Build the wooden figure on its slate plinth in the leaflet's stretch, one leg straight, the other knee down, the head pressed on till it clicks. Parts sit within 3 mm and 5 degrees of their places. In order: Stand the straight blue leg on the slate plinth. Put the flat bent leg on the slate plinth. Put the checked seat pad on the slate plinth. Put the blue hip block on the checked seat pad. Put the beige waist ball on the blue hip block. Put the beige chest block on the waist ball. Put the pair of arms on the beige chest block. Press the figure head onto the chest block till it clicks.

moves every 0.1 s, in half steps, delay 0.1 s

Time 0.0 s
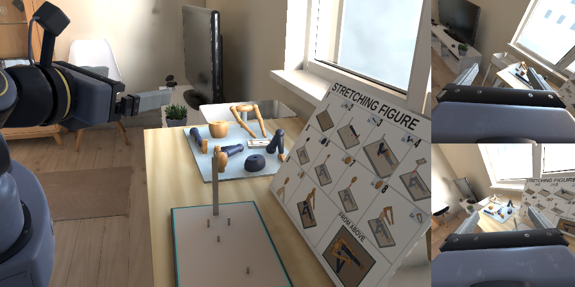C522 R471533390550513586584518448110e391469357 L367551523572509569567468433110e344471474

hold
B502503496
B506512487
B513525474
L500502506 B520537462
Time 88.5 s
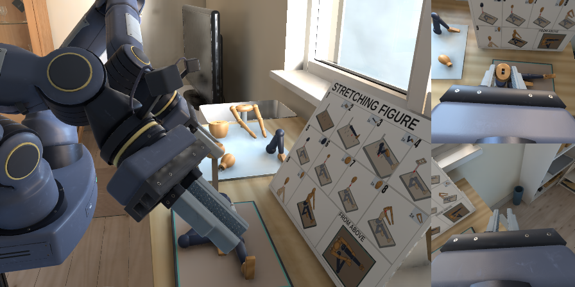C522 R505561333572561468459501409017e386511346 L501577427568572510514501401035e444508493

L496546501
L497562500
L497572500
L497568500
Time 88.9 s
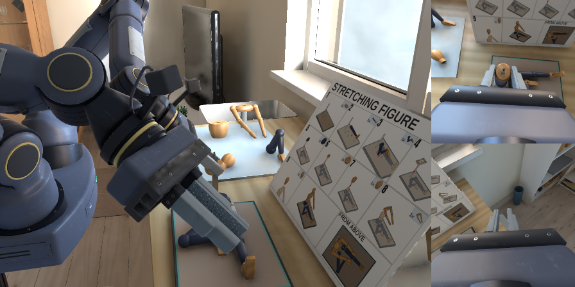C522 R505561333572561468459501409017e386511346 L501590427568572510514501401035e448512490

L499562501
L499544501
L496528501
L496510501
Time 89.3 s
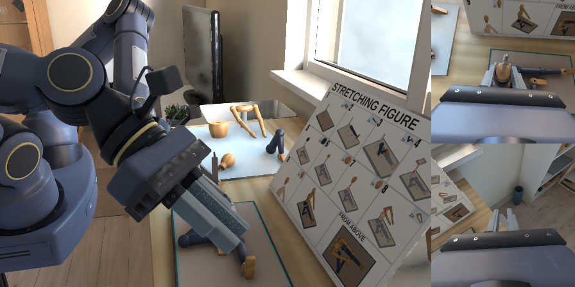C522 R505561333572561468459501409017e386511346 L501600427568572510514500401035e450516487

L499502501
hold
hold
L499500501500500500513
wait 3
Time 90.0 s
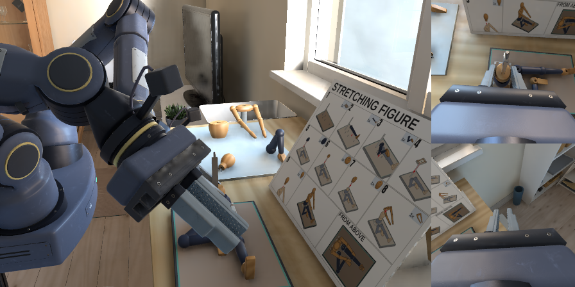C522 R505561333572561468459501409017e386511346 L501600427569572510514501401035e450516487

hold
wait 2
L499496501
hold
hold
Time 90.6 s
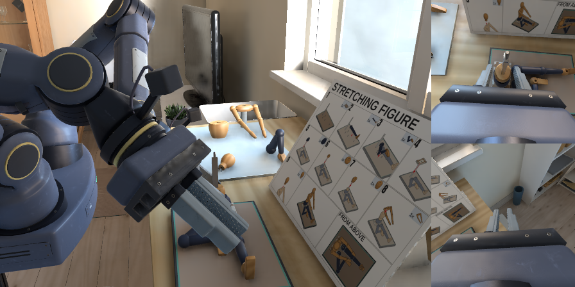C522 R505561333572561468459501409017e386511346 L501600427569572510514501401048e450517487

hold
L480486500
L463470500
L445454510
L443450534499500499503
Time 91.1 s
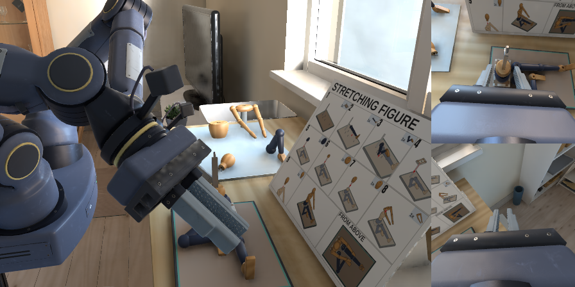C522 R505561333572561468459501409017e386511346 L496596427569572510514500401048e449514487

L460464570500500497500
L485484602500498497500
L502498619501496499500e485474588
L503498620e480478590
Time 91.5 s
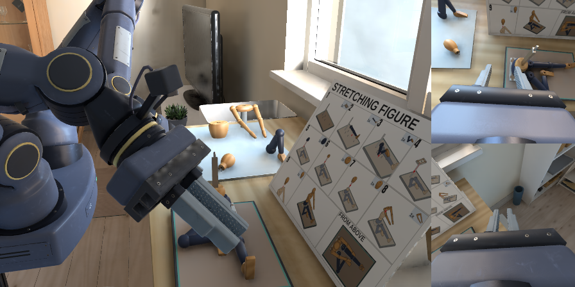C522 R505561333572561468459501409017e386511346 L490590445570571510515500401051e442504503

L502498619500498497500
L502498619501498496503
L501498620
L502498622500498497500
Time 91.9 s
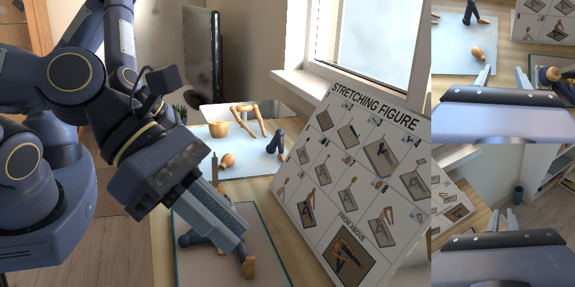C522 R505561333572561468459501409017e386511346 L491590466571569511516500401054e437500516

L502498619500498497500
L502500619500498497503
L501500617500498497500
L501498620501496496500
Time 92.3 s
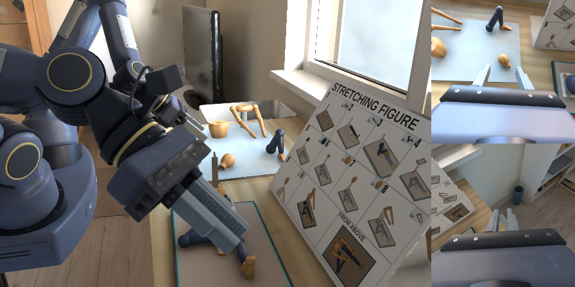C522 R505561333572561468459501409017e386511346 L492590490572568512517500401057e426496531

L501498617
L502498619
L502498619500498497500
L502498619501498496504
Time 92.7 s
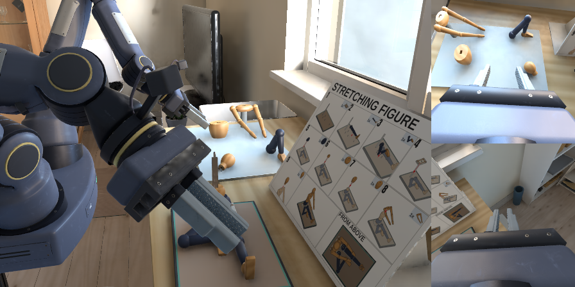C522 R505561333572561468459501409017e386511346 L492590514573567514518500402057e412493541

L502500616501498496500
L505502616
L511512593500498497500
L516524571
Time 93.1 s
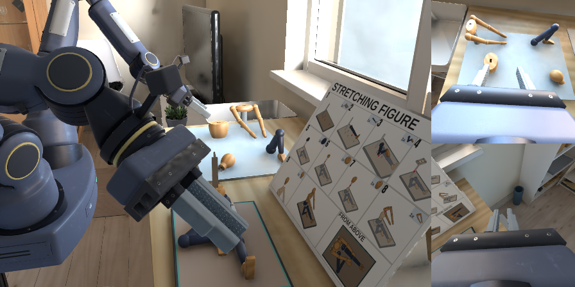C522 R505561333572561468459501409017e386511346 L493591538574565515519500402061e402493547

L517528540
L514524517
L507514504
hold
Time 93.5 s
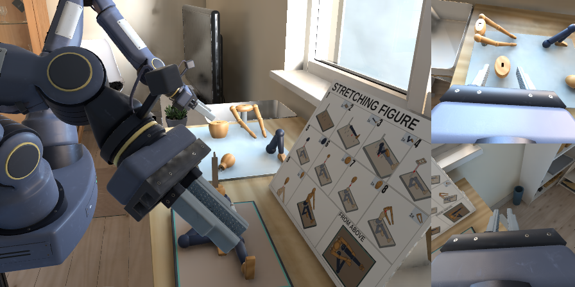C522 R505561333572561468459501409017e386511346 L497597545575565515519500402061e406498553

hold
hold
hold
L511514503500498500500
L524530507
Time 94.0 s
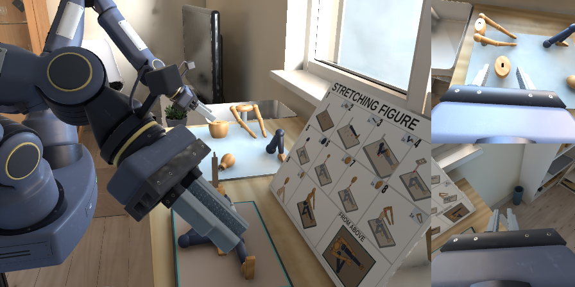C522 R505561333572561468459501409017e386511346 L497596545575565515520500402061e406498553

L530540507
L527538507
L518530504
L513522504
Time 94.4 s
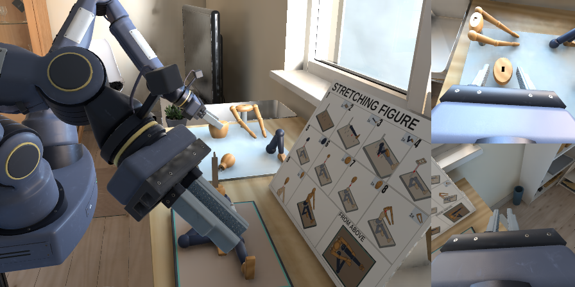C522 R505561333572561468459501409017e386511346 L503604546575565516520500402061e414504557

L506512503
hold
hold
L497498500500498500474
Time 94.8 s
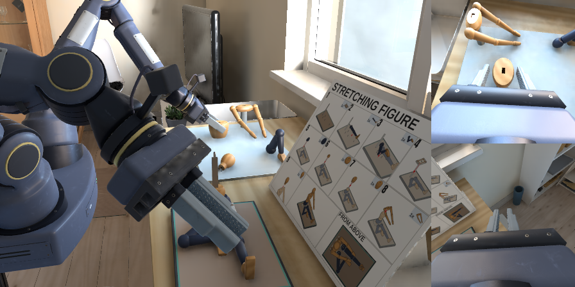C522 R505561333572561468459501409017e386511346 L504607547575565516520500402061e416508559

hold
hold
hold
hold
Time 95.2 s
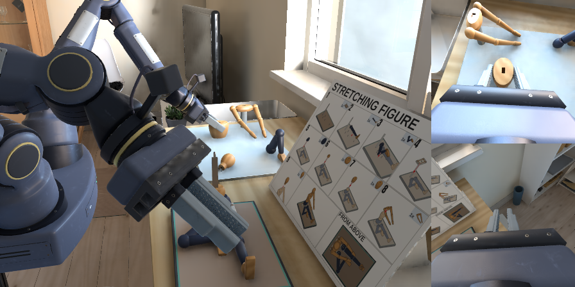C522 R505561333572561468459501409017e386511346 L504607547574565516521500402045e417507559

hold
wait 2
L499478499
L499458493
L490448465
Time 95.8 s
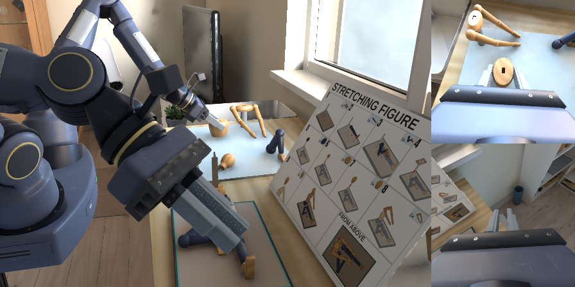C522 R505561333572561468459500409017e386511346 L504604547574565516521500402044e416506558

L483452435500502500500
L478458409
L477466402500502500500
L474468397
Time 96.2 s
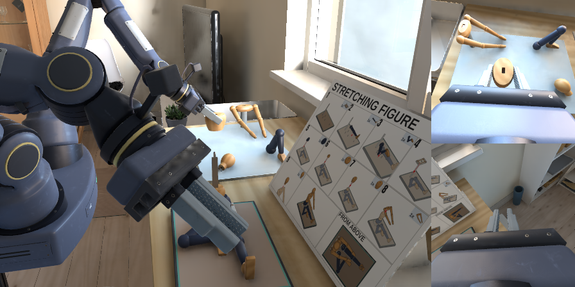C522 R505561333572561468459501409017e386511346 L501595532575565516520500402044e413499550

L474470397500502500500
L475470395
L477472397500502500500
L475470395
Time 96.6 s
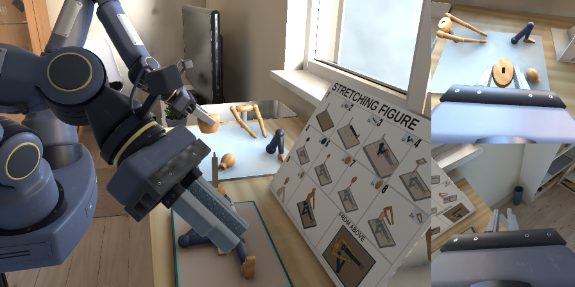C522 R505561333572561468459501409017e386511346 L496589511575565515519500402044e414495542

L474470397499502499500
L475470398e526498463
L477470399500502500500
L475470395500504500500
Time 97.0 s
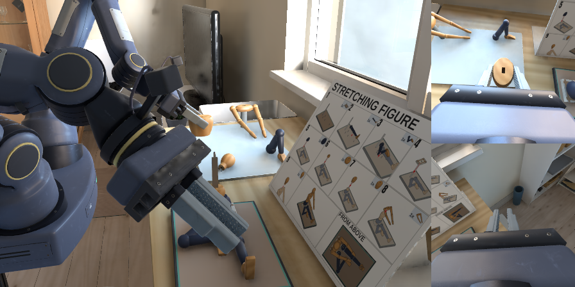C522 R505561333572561468459501409017e386511346 L491583487575565514518500402044e420493531

L475470395
L475470395
L477470399500502500500
L477470397
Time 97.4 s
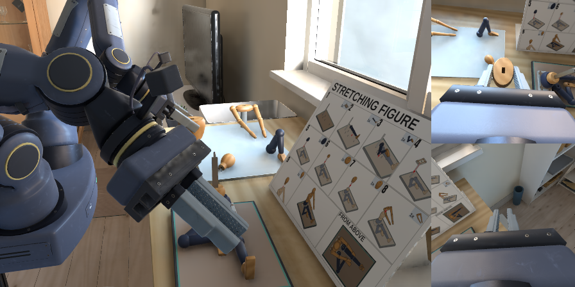C522 R505561333572561468459501409017e386511346 L487577468575564513517500401044e425493523

L475470398
L475470398499502499500
L475470398
L474470399500502500500
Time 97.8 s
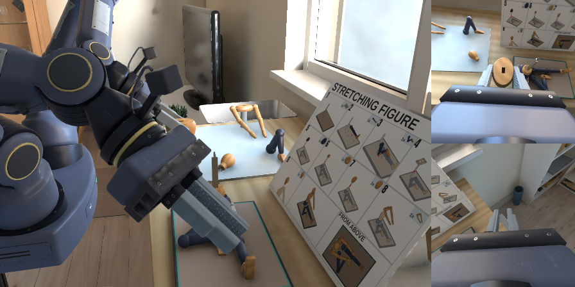C522 R505561333572561468459501409017e386511346 L482572447576564512516500401044e429494509

L477472402500502500500e515516429
L488474416
L500480435499502499500
L513486462
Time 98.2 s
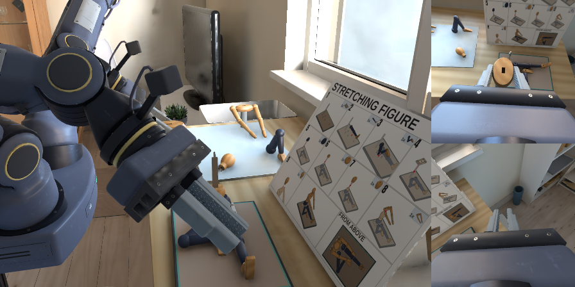C522 R505561333572561468459501409017e386511346 L479566428575565512515500401044e432497494

L518492485
L513496499
hold
hold
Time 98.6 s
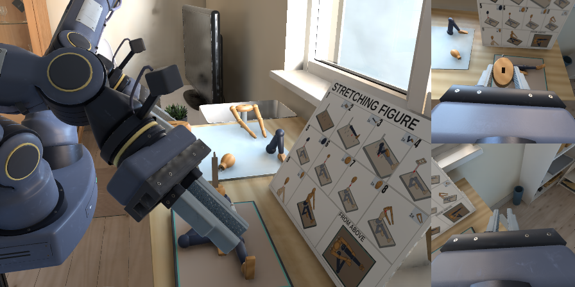C522 R505561333572561468459501409017e386511346 L482565424576564511514500401044e433499491

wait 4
L516500504
L535500507
L556502512501500501500
L565502512
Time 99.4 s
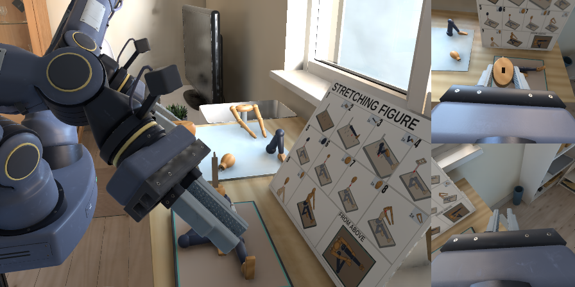C522 R505561333572561468459501409017e386511346 L485565425576564511514500401044e434499491

L565504512
L558506510
L540512509
L516518504
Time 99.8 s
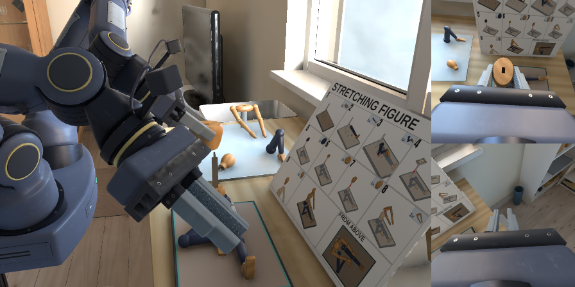C522 R505561333572561468459501409017e386511346 L500567427575565511514501401044e440503493

L501520501500500500500
L499520501
L499522501
L499528501
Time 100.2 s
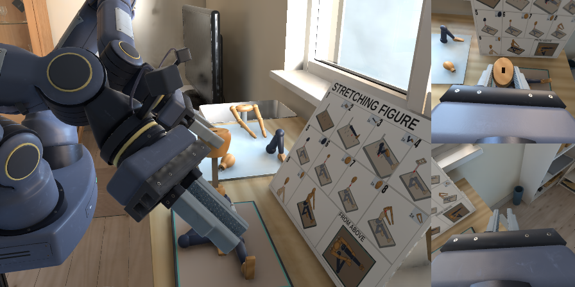C522 R505561333572561468459501409017e386511346 L501571427575565511514501401044e441505492

L499544501
L497558503
L497562503
L499550501
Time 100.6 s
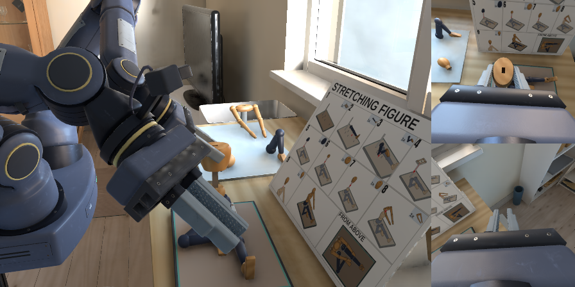C522 R505561333572561468459501409017e386511346 L501580427575565511514501401044e443507490

L499536501
L499522501
hold
L499502501
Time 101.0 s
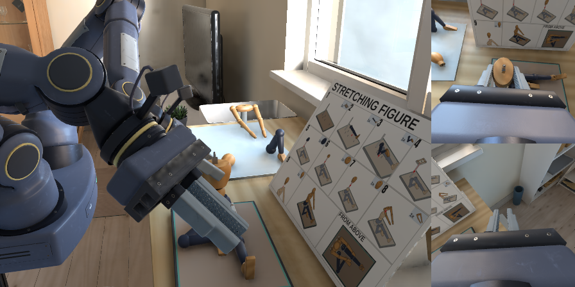C522 R505561333572561468459501409017e386511346 L501588427575565511514501401044e445511487

hold
hold
L499498501500500500513
hold
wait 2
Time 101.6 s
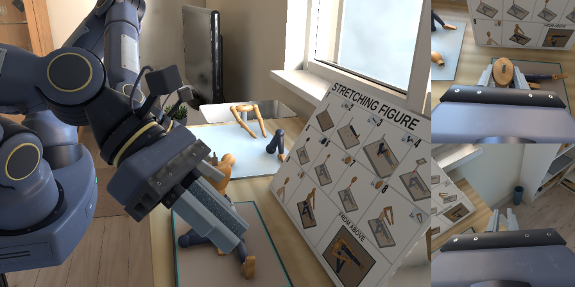C522 R505561333572561468459501409017e386511346 L501589427575565511514501401047e445511487

hold
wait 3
L497496503
hold
hold
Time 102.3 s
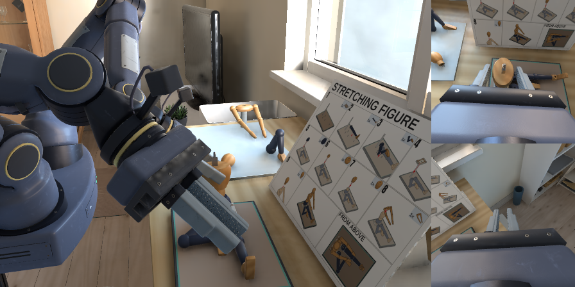C522 R505561333572561468459501409017e386511346 L501588427575565511514501401057e445511487

hold
L484488498
L467474498
L449456505e480472514
L445450524e473464530
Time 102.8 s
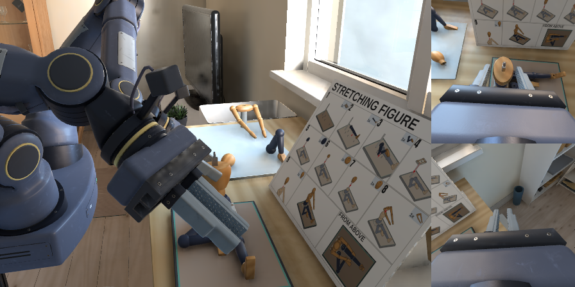C522 R505561333572561468459501409017e386511346 L498586427575565511514501401057e444509487

L467464558e477464554
L497484590501498499497e481470572
L516498610501498499497
L519500613
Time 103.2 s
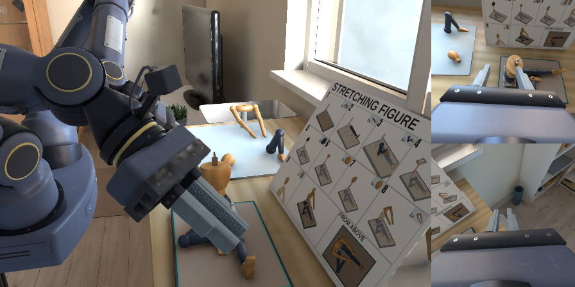C522 R505561333572561468459501409017e386511346 L492579437575565511514501401057e439502497

L519500610501498501500
L519500610503498500500
L518500612
L516500610
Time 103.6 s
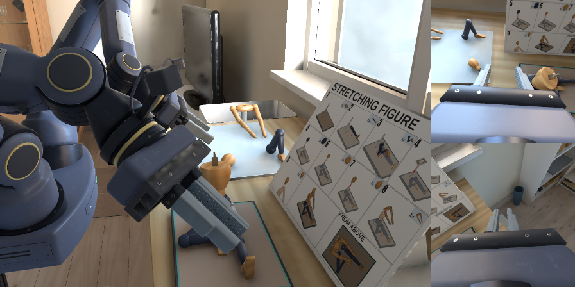C522 R505561333572561468459501409017e386511346 L497580462575564513515502401054e432497518

L518500609501498499500
L519500610501498499497
L519500610
L518498612
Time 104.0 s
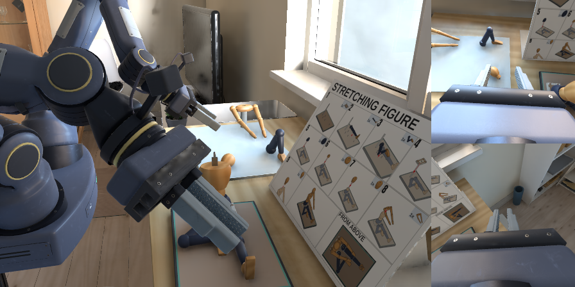C522 R505561333572561468459501409017e386511346 L500580482576564514516503401054e426495528

L518498609501498499500
L518500609
L518500609
L518498609503498500500
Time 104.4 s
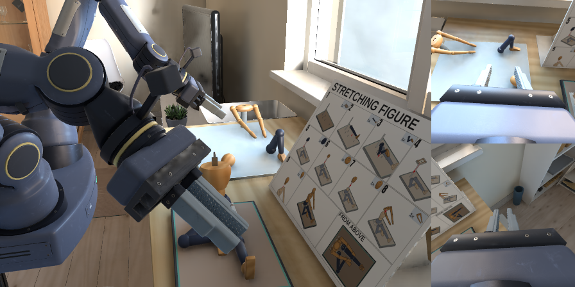C522 R505561333572561468459501409017e386511346 L504580504576563515517503401051e416493537

L519498610
L519500608501500499497
L518500612
L518500609501498499500
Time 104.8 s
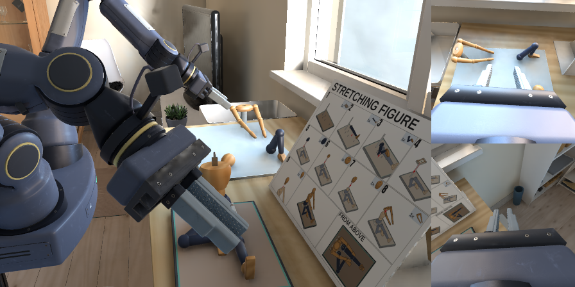C522 R505561333572561468459501409017e386511346 L509580526576563516517505402048e409493543

L518498612
L518500606
L519502608501498499500
L519504599
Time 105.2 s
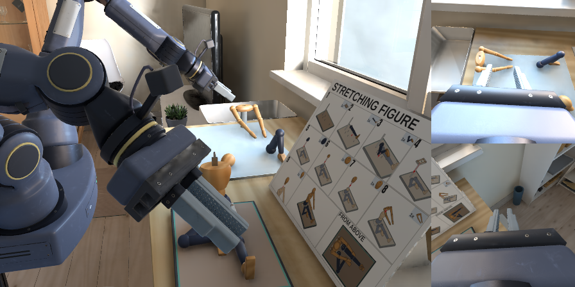C522 R505561333572561468459501409017e386511346 L512580549576563517518505402048e407495547

L522516582
L524524558
L521528533
L514518514
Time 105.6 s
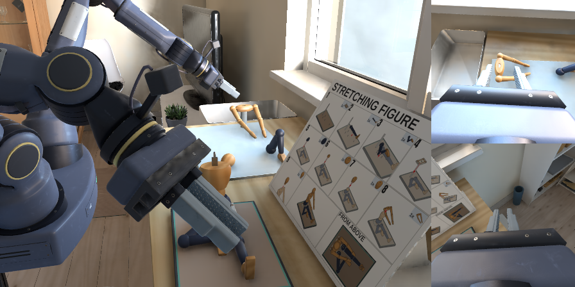C522 R505561333572561468459501409017e386511346 L517584566576563518519506402048e411499551

L506510503
L501502501
hold
hold
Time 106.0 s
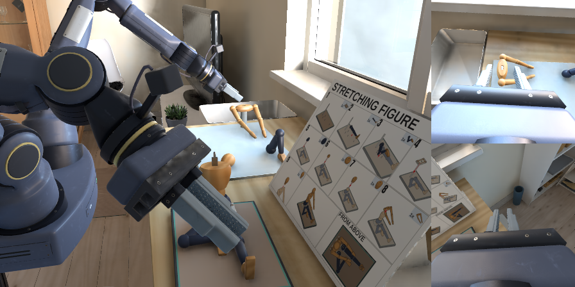C522 R505561333572561468459501409017e386511346 L519587568576562518519506402048e413501554

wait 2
L508514503501498499500
L517530506
L523542509500496500500
L521536507
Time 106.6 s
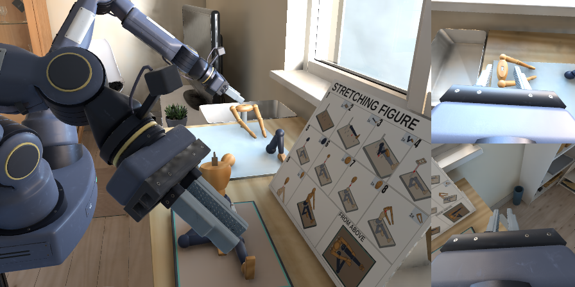C522 R505561333572561468459501409017e386511346 L521590568576562519520506402048e415505557

L516530504
L511522503
L507510501
hold
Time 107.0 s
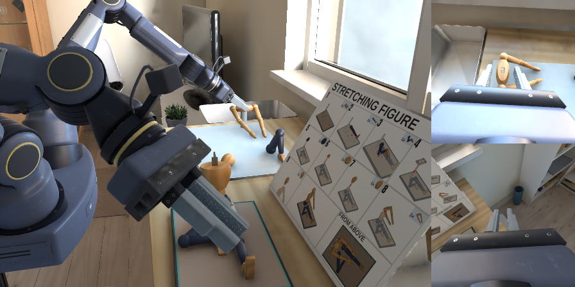C522 R505561333572561468459501409017e386511346 L525597569576562520521506402048e420511561

hold
L497498500500500500472
hold
hold
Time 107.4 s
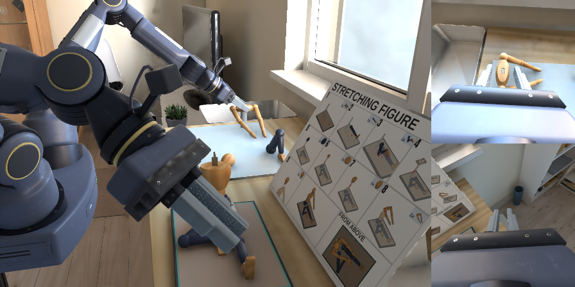C522 R505561333572561468459501409017e386511346 L526597569576562520521506402047e420511561

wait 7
L499498499
hold
hold
L499482499
